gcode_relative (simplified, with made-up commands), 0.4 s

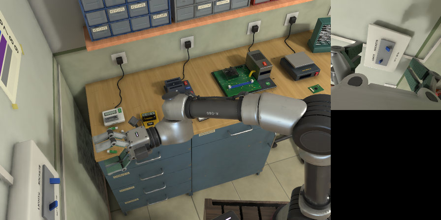R 299 563 1308, -43 90 -1, 0 -2 -100, 112. Camera -111 302 1984, 65 10 -75, 6 -100 -7

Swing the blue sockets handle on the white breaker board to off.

M2
